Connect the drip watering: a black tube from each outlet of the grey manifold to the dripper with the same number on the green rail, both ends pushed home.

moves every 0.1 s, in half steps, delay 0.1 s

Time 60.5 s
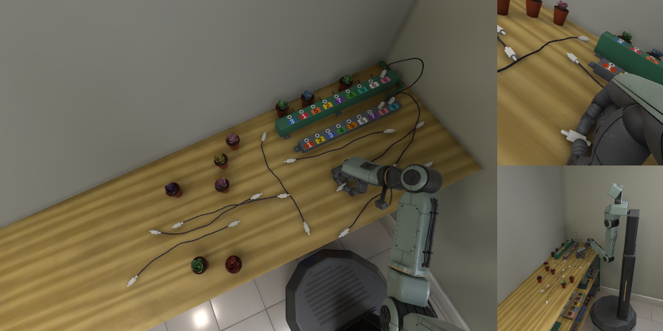C567 R559710313480597486442500582000t523541628i525567631m508553586r487549576e572674218

R497474501506504496500t501507498m500500499
R497468501507506494500t501508497i501493496m500500499
R496460503511508492500
R494454504514510489500t500509496i501491495m500500499r500501499
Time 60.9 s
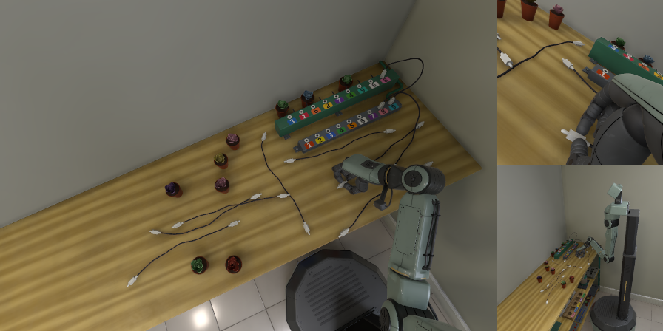C567 R559705314483598490445499583000t523541629i525567631m508553585r487549575e572674216

R491448505516512485500m500500498
R491442505518514484500t501510496i502490495r500501498
R491438505523516484500t501510495m500500498
R490440506525518481500t501511495i502489494
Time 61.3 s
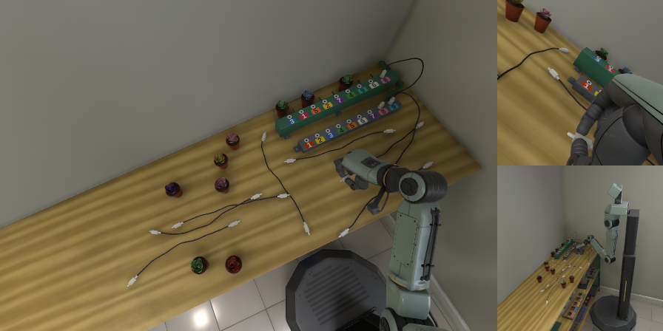C567 R558694316493600504452494588000t522541629i525567631m508553583r487550574e571674212

R488442506525518479500i502489493
R488444506527516480500t501512494i502488493
R488446506527516480500t502513494
R488446506525516479500i503487492r500500499
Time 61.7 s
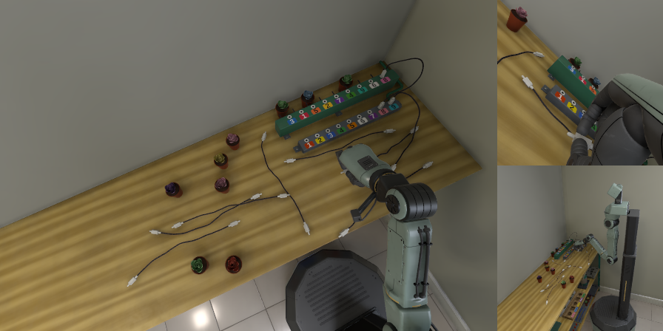C567 R556680318510597523463482591000t522541629i525566631m508553582r487550573e572674205

R491446505525516479500
R491448505527516480500t502514493i503486491m500500499
R489448504528516478500
R489446504528516478500t502515492i501485490m500500499r500500499
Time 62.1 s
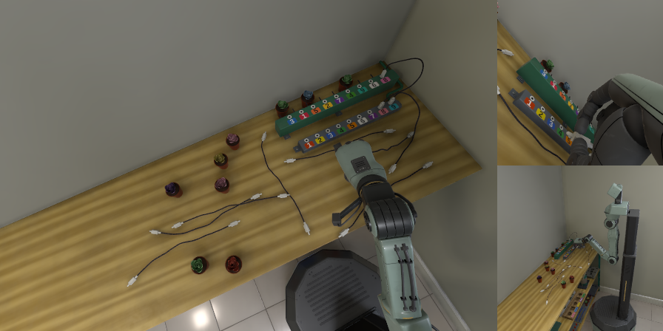C567 R555668320528588539470469590000t523542629i527566631m508553582r487550572e575673203

R491442505529514481500
R491440505529514481500t502516491i504484490m500500499
R492440503529514481500
R490440502529512481500t502518491i504483489
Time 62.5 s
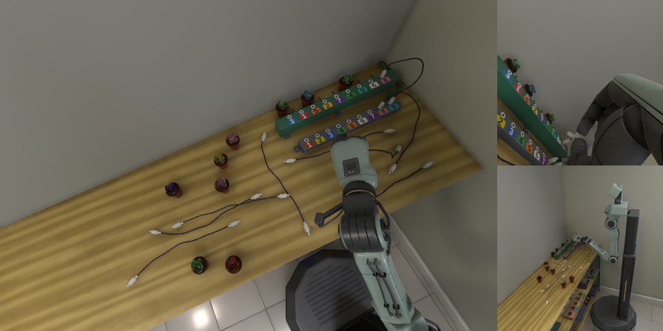C567 R553654321546572552475454585000t523542629i525566631m508553581r487550571e576674205

R492438503529512481500
R492436503529514481500
R491438505528514482500t502519489i504482487m500501499r500501499
R489438504528512482500
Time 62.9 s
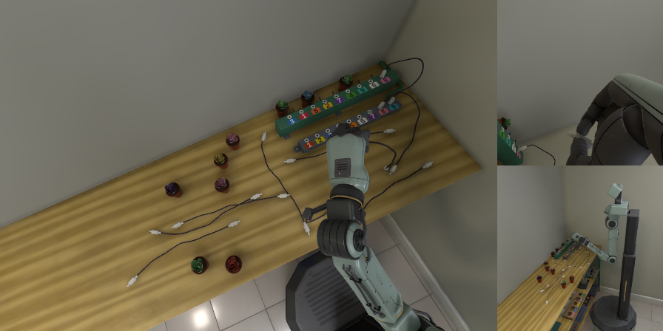C567 R552640322560552561475440576000t523542629i525566631m508553580r487550571e575674209

R492438503527512480500t502520489i504481487m500500498r500501498
R494442504523514480500
R494448504520512481500t502521488i504480486m500500499
R495454502515512478500
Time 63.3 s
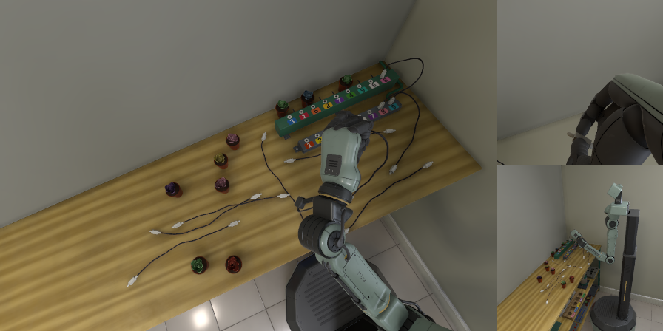C567 R550625323572530562473429565000t523542629i525566631m508553578r487551569e571674214

R496462503508510477500t503522487i504479485m500501499
R499472502502510477500
R500482500496508476500t503523487i505478484r500500499
R501500498491506478500
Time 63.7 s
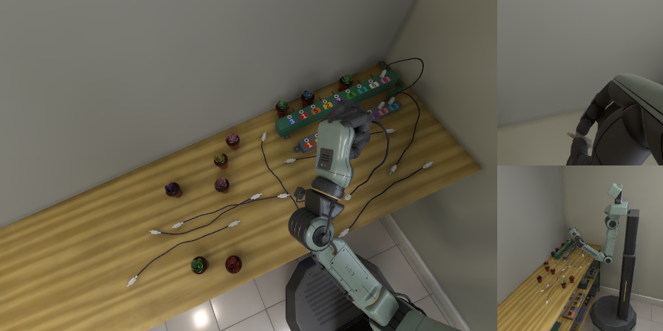C567 R550616323581513558466430563000t523542629i525566631m508554577r487551569e567674218

R504518497483504479500t503524486i505477483m500500499
R504536497478502481500
R504550497474500481500
R504562500470498484500
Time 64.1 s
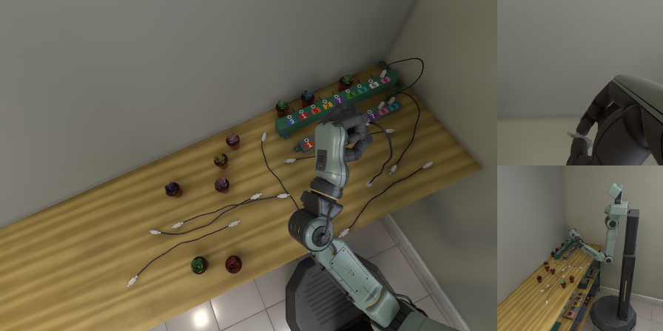C567 R550619322584506554458444571000t523542629i525566631m508554576r487551568e569674216

R505570503471498486500t503523487i505478484m500500499r500501499
R510578511471496491500t503523486i505477483
R514582518470494493500t502520489i504480486
R520578527471492495500t502519489i504481487
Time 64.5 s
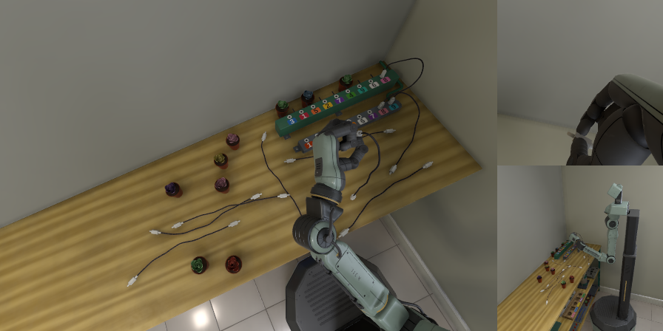C567 R552634323584508554451466580000t523542629i525566631m508554576r487552567e573674211

R526576534475492497500t503521488i504479485
R532570544477492498500t503523486i505477483
R539562554478490499500t503524485i505476482
R545552563482490500500
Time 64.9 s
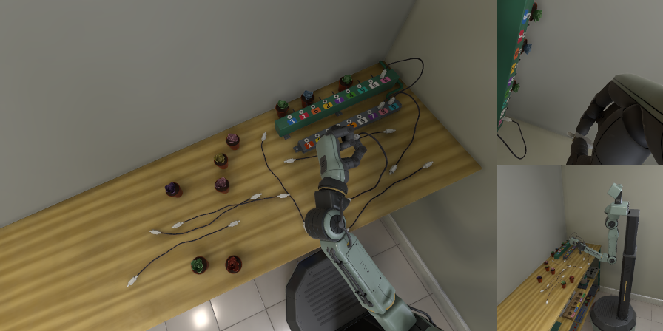C567 R557651331581516556446484583000t523542629i525566631m508554575r487552567e575674208

R551546570486490502500
R556540577488490503500
R558536583488490503500
R560536584489490504500
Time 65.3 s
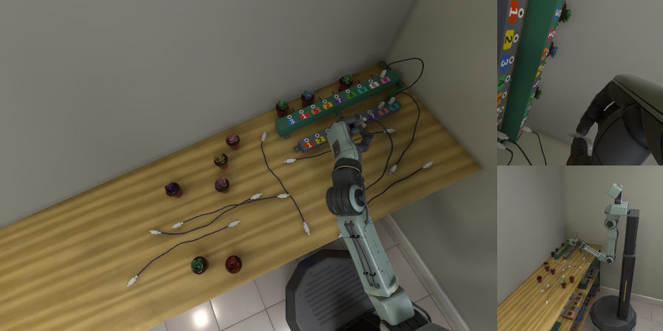C567 R568663346577523559440494580000t523542629i525566631m508554575r487552567e572674212

R558538583489490504500
R556544577492492503500
R554550574492494503500
R548552567495494502500
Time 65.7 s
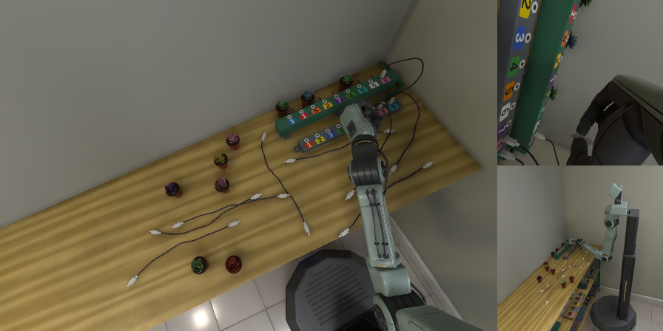C567 R581672364573529562436499577000t523542629i525566631m508554575r487552567e570673224

R542548562495494502500
R536548550
R529544542497498501500
R520540532
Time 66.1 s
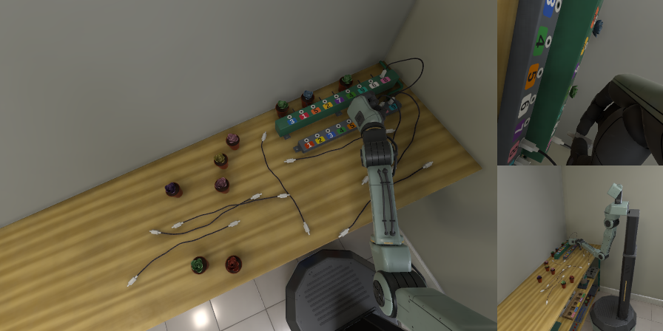C567 R590684377571533563433502575000t523542629i525566631m508554575r487552567e571672235

R516534523500498500500
R510528516
R506520510t503521488i505479485
R502510505t502517491i503483488m500501498r499501498
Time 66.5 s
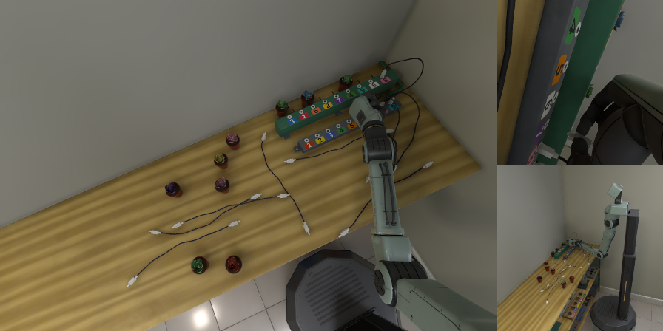C567 R594692383570533563433502574000t523542629i525566631m508554575r487552567e572670240

Rt502512494i503487491
R500500500t501511494i502488492m500500499r500500499
Rm500499501r500500501
hold
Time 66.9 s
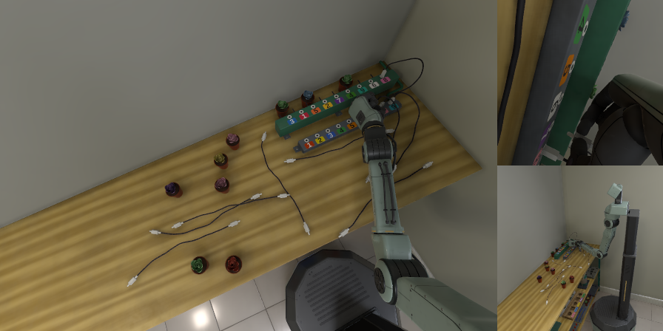C567 R594693384570533563433502574000t523542629i525566631m508555574r486553566e573670240

hold
hold
R500510500
R498518499
R499522497
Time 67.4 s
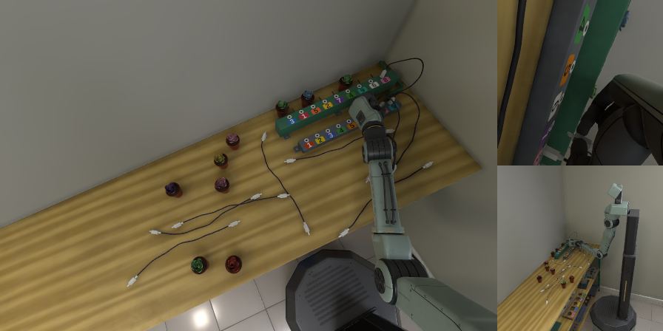C567 R595694384570533563433502574000t523542629i525566631m508554575r486553567e573670240

R501522498
R500518500
R500512500
R500514500
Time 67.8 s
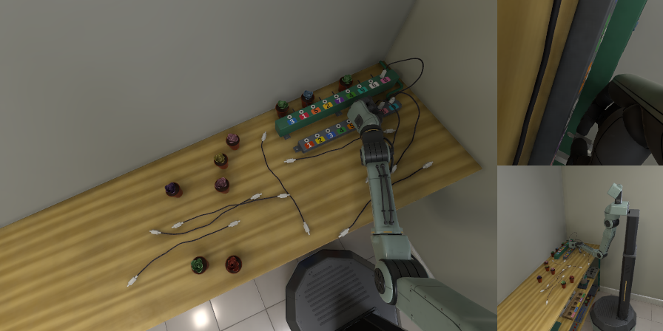C567 R594698383570533563433502574000t523542629i525566631m508554575r486553567e573670240

R500512500
Rt502513494i503487491m500500501r500499500
Rt502515493i503484490
R500508500t502518491i504482488
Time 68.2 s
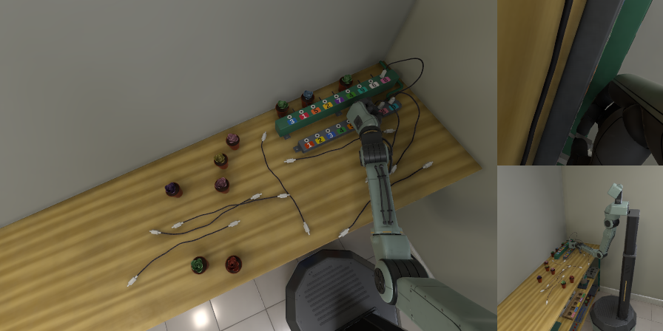C567 R594700383570533563432502574000t522542629i525566631m508554575r486552567e573670241

Rt503520489i504480486
Rt503522488i504478484
Rt504525486i505476482
R501508498
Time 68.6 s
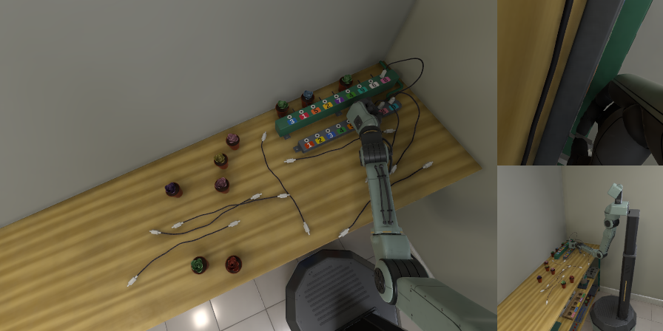C567 R594700384570533563432502574000t522542629i525566631m508554576r486552567e573670241

R500514496
R501520494
R502524492
R503526493497500501500
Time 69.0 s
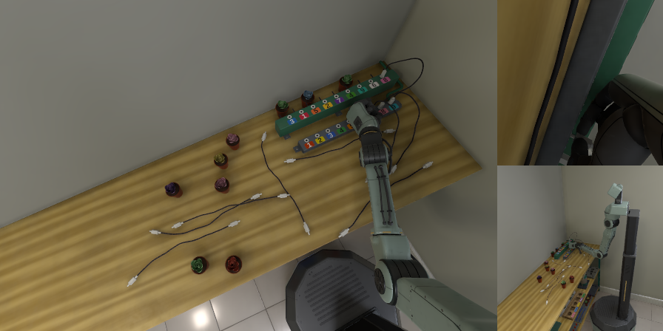C567 R594700383570532564432501574000t522542629i525567632m508554576r486552567e573670240

R503526493
hold
hold
hold
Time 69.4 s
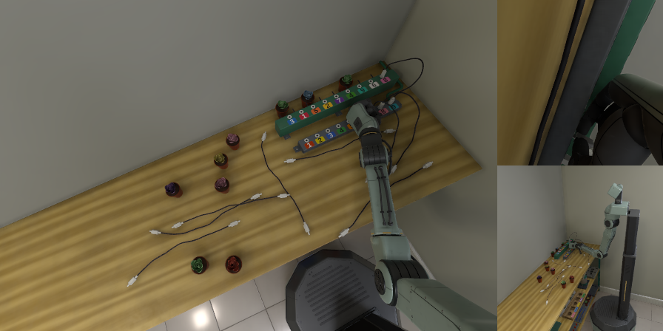C567 R594701383570532564432501574000t521543629i525567632m508554576r486552567e573670240

hold
R502518496t502513493i502487492
R502512496t500499500i500499500
R503506499i500501500
R502502501
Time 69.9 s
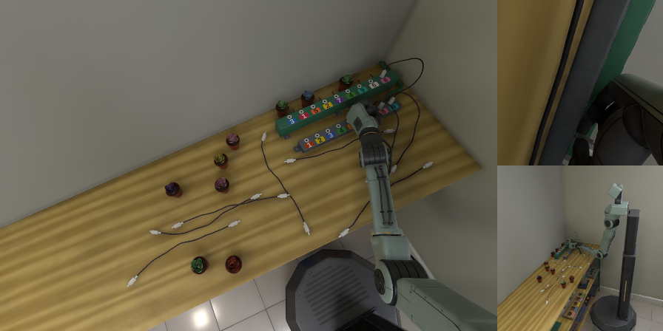C567 R594701383570533563432501574000t520542629i524568632m508554576r486552567e573670240

R501498503t500499500i500501500
R501498503t500498500i500501500
R502496501t500494500i499505500m500500501r500500501
R502494501t501492500i499509499m500499506r500498506
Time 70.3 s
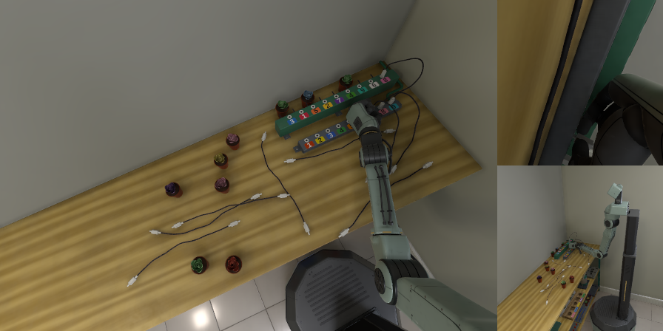C567 R594701383570534563432502574002t521541629i524569632m508554576r486552567e573670240

R502482501t501495500i499507498m500498509
R501468503t501500500i500502499m500498509r500499506
R501470503t501503500m500500507r501499506
R502480501m500501505r501499506
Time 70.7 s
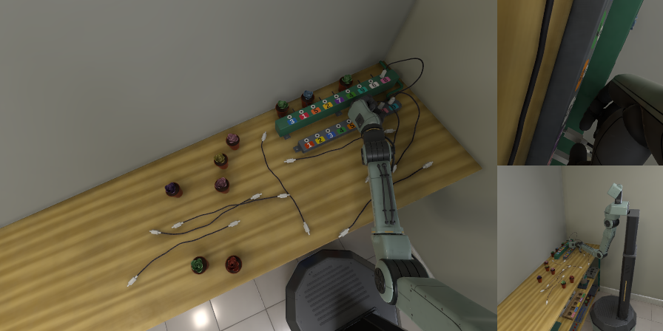C567 R595696384570533563432502574009t522536629i523576631m508552585r486550574e573670240

R502490501
hold
hold
Rt500501500i500496500r500500501
Rt500503500i501495500
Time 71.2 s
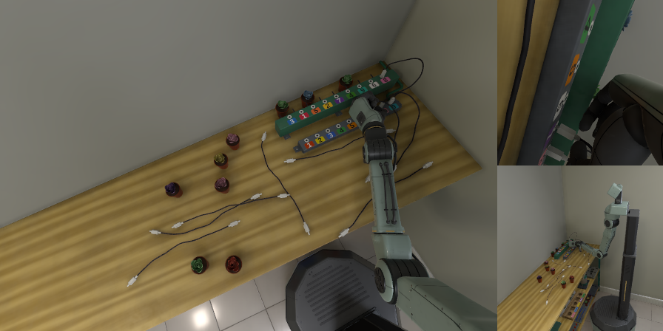C567 R595695384570534563432502574007t522537629i524575631m508553589r487549579e573670241

Ri501495500
Rt500503500i501495500
Rt500503500i500495500
Rt500503500i500495500
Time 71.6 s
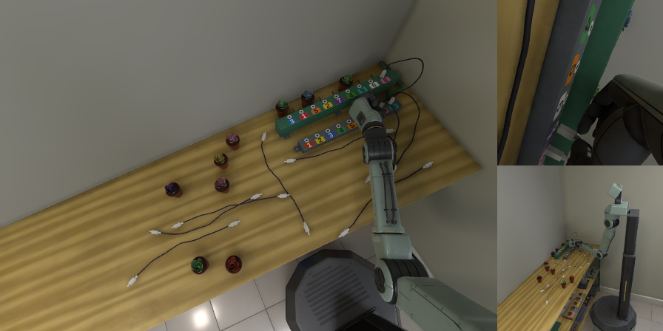C567 R595695384570533563432502574001t522541629i525569631m508553589r487549580e573670241

Rt500504500i501495500
Rt500504500i501496500
Rt500504500
Rt500503498i500496497
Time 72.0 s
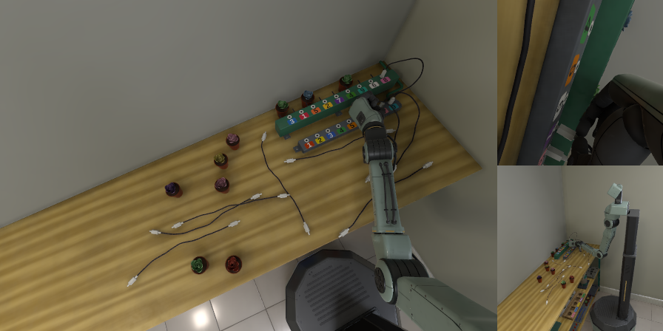C567 R595695384570533563432502574000t522544629i525564632m508553589r487549580e573670241

R500502500t500504498i500495497m500500498r500500498
R500504500r500500497
R499508497t501504498i501494498m500500497
R499516493t501505497i501494497r500500498
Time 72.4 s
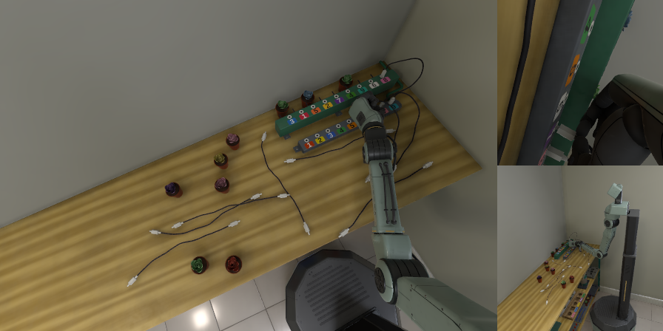C567 R595695384570533563432502574000t522545629i525564631m508553587r487549578e573670241

R500522491t501506497i501493496m500500498r500500498
R500530491
R502538492t502507496i502492495m500500498
R502544492r500500499
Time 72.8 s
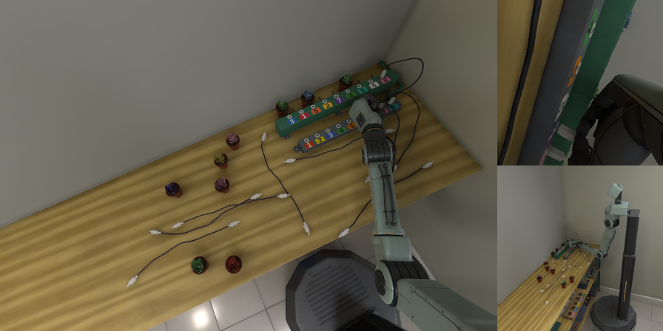C567 R595695383570532564432500574000t522545629i525564632m508553585r487549575e573670240

R503544493
Rt502508496i502490494
hold
Rt502509496i502488494m500500499r500501499
hold
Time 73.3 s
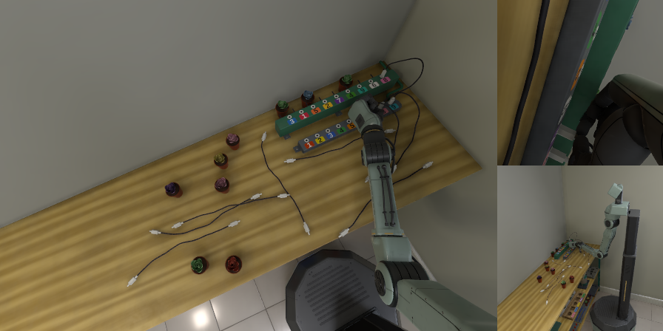C567 R594696383570532564432500573000t522546628i525565631m508553584r487549574e573670240

R503532493
R504520497t502510495i503487493m500500499r500500499
R502508501t502511494i503486492
R502498501
R502492501t502512493i503485491m500500499r500500499
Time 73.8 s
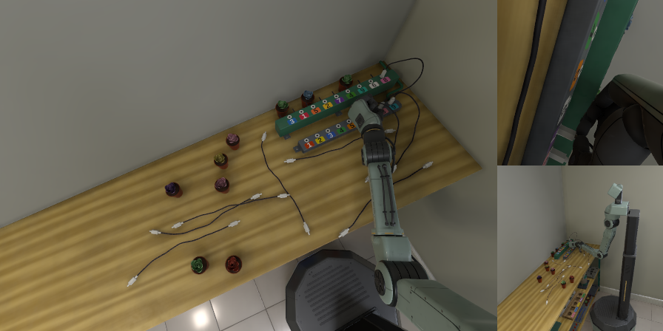C567 R594696383570533564432501574000t522546628i525565632m508553583r487550573e573671240

hold
Rt502514492i503484490m500500498
hold
Rt502515492i503483489r499500499
Rt501513493i502485490m500500501r499500500
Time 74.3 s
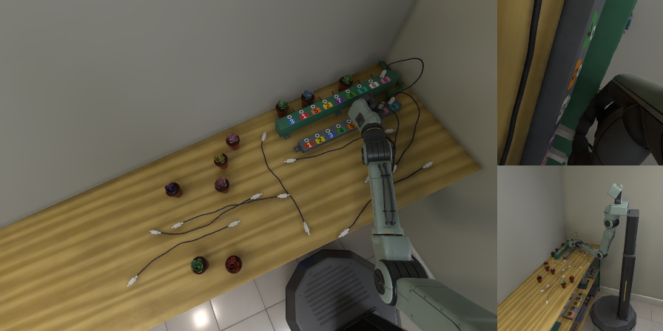C567 R594696383570534563432502574000t523546629i526565632m508553581r487550572e573671240

R500500500t500503498i500497495m500499504r500499503
Rt500492501i499510498m499500507r500499506
Rt500487500i498515499m499500507r500499507
Rt500487501i498515501m500500505
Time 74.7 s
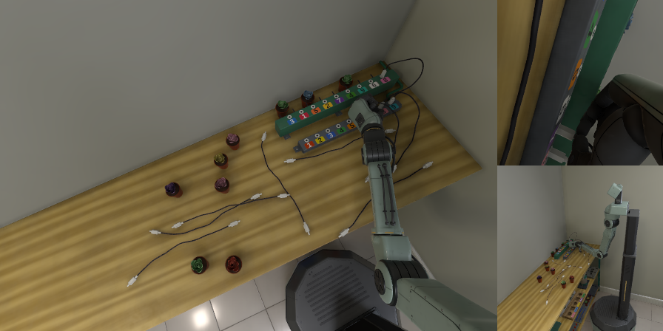C567 R594695383570533563432502574000t523545628i525566629m508552584r486549575e573670240

R500500500t500493500i499507501
R495494496m500500501
R486486487
R477478478499502502500
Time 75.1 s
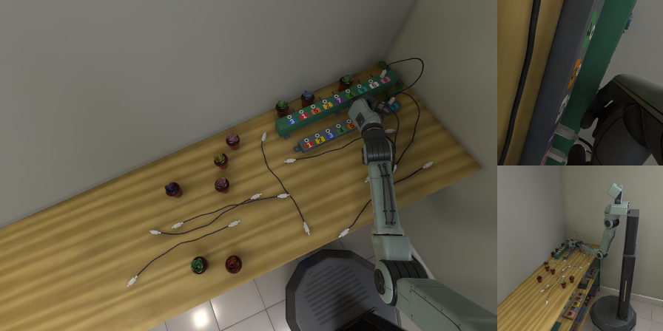C567 R594695383570533563432502574014t523533629i523580631m508552589r486548580e572671239

R473472474497504505500
R463460471495506511500
R452446466491510520500
R443444462487514527500
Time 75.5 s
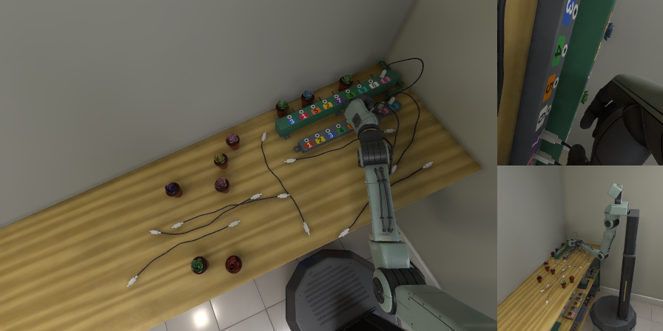C567 R588688377570538561434500575014t523533629i523580631m508552589r486548580e571672235

R439450460486516529500
R435462460485518531500
R433476459485518531500
R432492461485516531500
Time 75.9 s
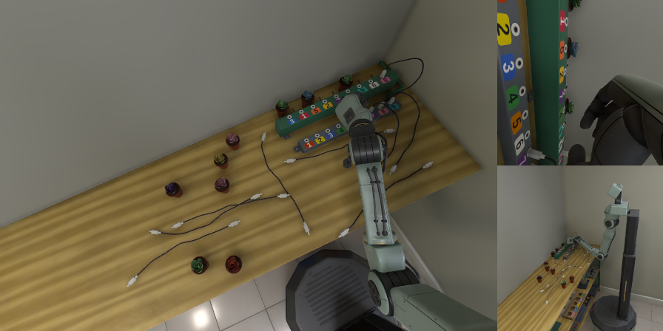C567 R574679368566558549444495582014t523533629i523580631m508552589r486548580e568671236

R431504463485516531500
R429512462483516532500
R429514462483516532500
R431514463485518531500
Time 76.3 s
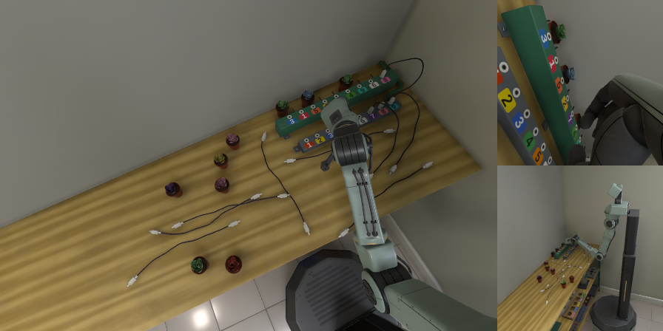C567 R559680358555576534455492589014t523533629i523580631m508552589r486548580e565671238

R431516463485518531500
R431520463485516531500
R434528462485516531500
R437542464484514530500
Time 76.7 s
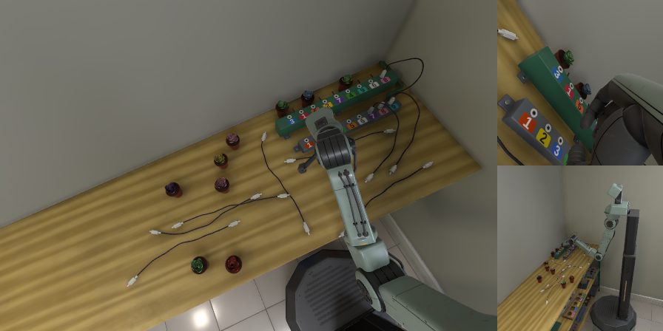C567 R543684350539590519469493595014t523533629i523580631m508552589r486548580e562670239

R445554467485514528500
R455554474489512524500
R467548480492508516500
R478538485494506513500
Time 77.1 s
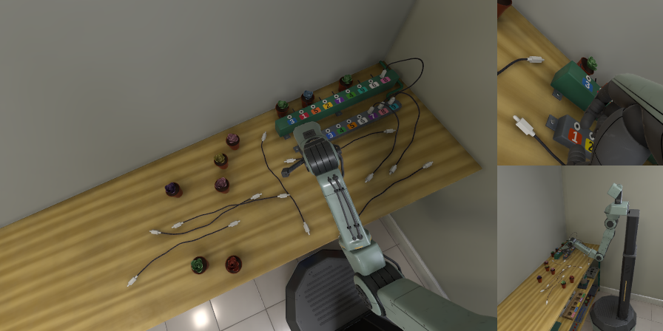C567 R530695342521598506481498598014t523533629i523580631m508552589r486548580e561671237

R485532489496504509500
R492520494499502506500
R496508498
hold
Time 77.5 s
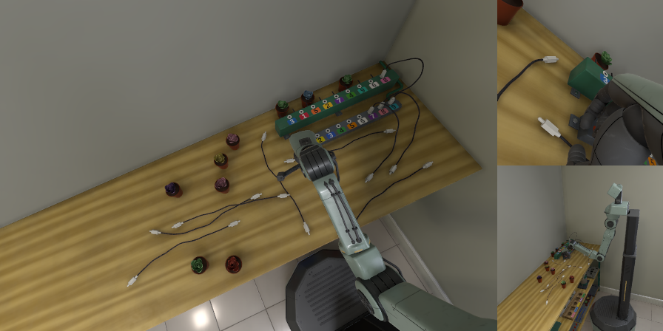C567 R526702339514599502484500599014t523533629i523580631m508552589r486548580e561671235

R500500500
hold
R491506500
R477516502500502500500
R470524503500504500500
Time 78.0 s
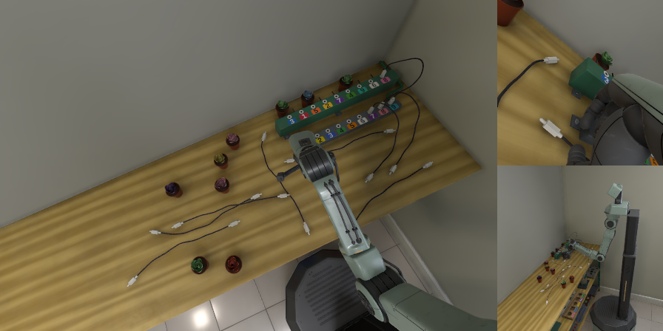C567 R525703339514599503484500599014t523533629i523580631m508552589r486548580e561671234

R470528503
R479528501t499504500i500496500
R491526500t500505500i501494500
R498518499
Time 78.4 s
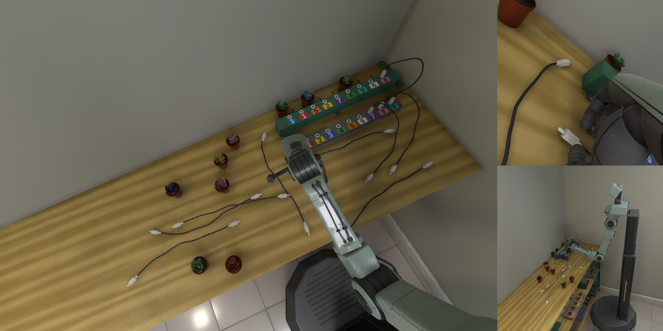C567 R519708340514599502486500599013t522534629i523579631m508552589r486548580e559671236

Ri501494500
Rt500501500i501494500
Rt500501500i501494500
R500500500t499502500i500494500
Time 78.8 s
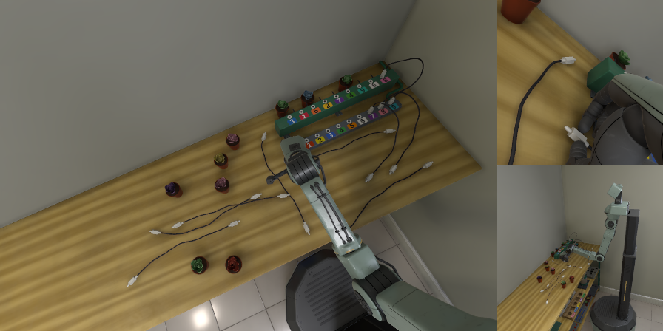C567 R518711340514599502486500599005t523538629i524571631m508552589r486548580e560671235

Rt500503500i500494500
Rt500500499i500499499
Rt501504498i501497497m500500499r500500499
Rm500500498r500500498
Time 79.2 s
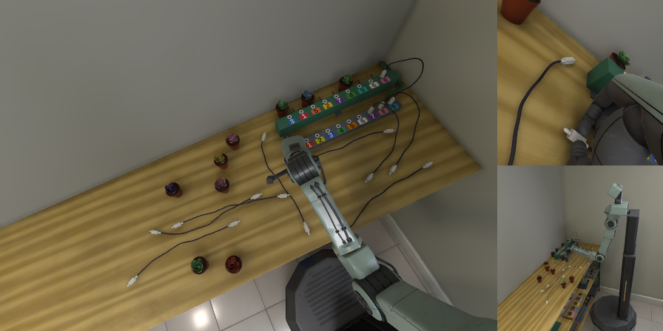C567 R518710340514599502486500599002t522539629i525567632m508552589r486548580e560671235

Rt501505498i501495498m500500497r500500497
Rt500505498m500500497
R500496500t500506498r500501498
R500492500i501494497m500500498
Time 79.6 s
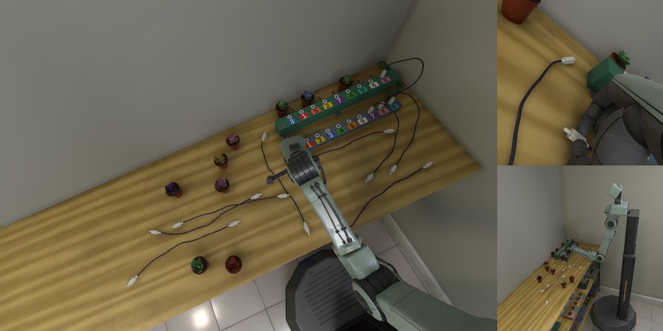C567 R518711340514599502486500599001t522540628i525566631m508552587r486548577e560671235

R500484500t501507498i501493497r500500499
R502476501503502499500t501507497i501492496r500500499
R502468501504502495500t501508497m500500499
R503462499508502493500i501491495r500500499
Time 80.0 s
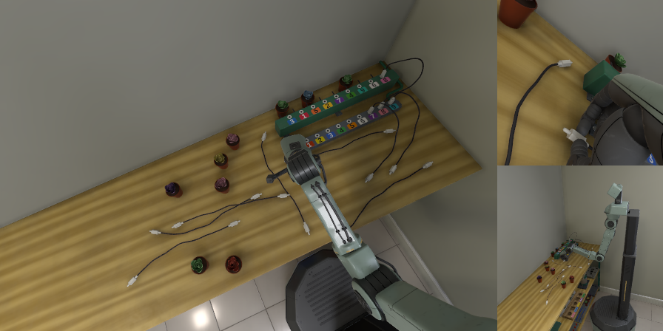C567 R519707340514599503486499599000t522540629i525566632m508552585r486549575e559671235

R504454500511502490500t501509496m500500499
R505446498515504487500i502490494m500500499r500500499
R505438498518504486500
R507430499519506483500t501511495i502489493m500500499
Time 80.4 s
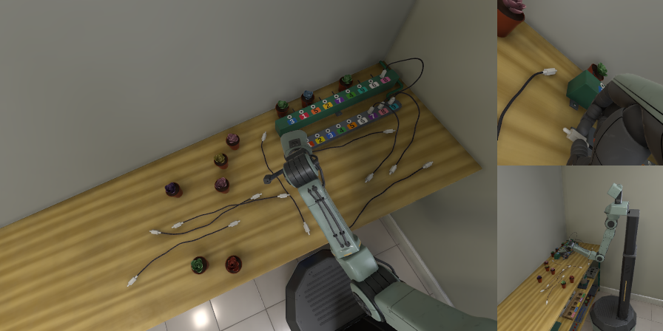C567 R520697340521597511488491599000t522540629i525566632m508553584r486549574e558671235

R507426499523506480500
R507424499525506479500t502512495i503488493m500500499r500500499
R510424498526506477500i503487492m500500499
R510424498529508476500
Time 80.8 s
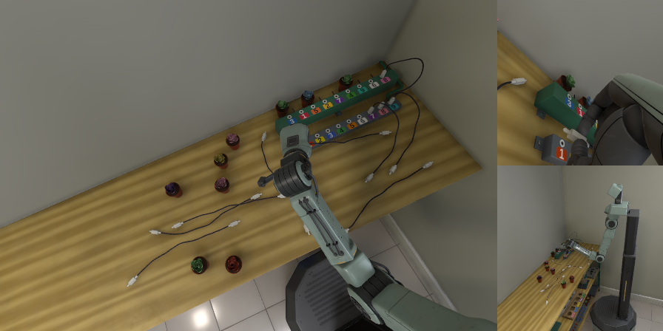C567 R522681340535590526490476597000t522541629i525566632m508553583r486549574e556671234

R510424498530508474500t502512494i499486491m500500499r500501499
R509426500530508474500t502513494
R509426500529508476500t503514493i499485490m500500499
R509426500529506476500
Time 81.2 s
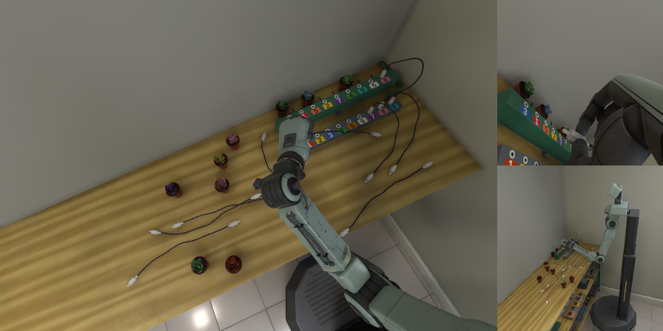C567 R525663341552574542489457590000t522541629i524566632m508553581r486550573e554671232

R511426501530506474500
R509428500530508474500t502516492i503484489m500500499r500500499
R509428500529508476500
R511426501529506476500t502517491i504483488r500500498
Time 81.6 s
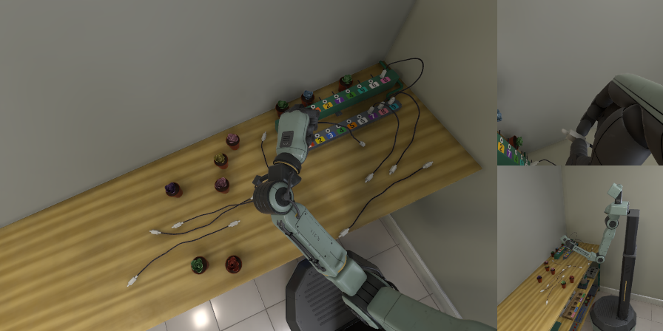C567 R528646341566553553484440579000t523541629i525566632m508553581r486550572e552670232

R513426502528506473500
R514428502527508475500
R520432505525506476500t502519490i504482487m500501499
R529438505520504476500
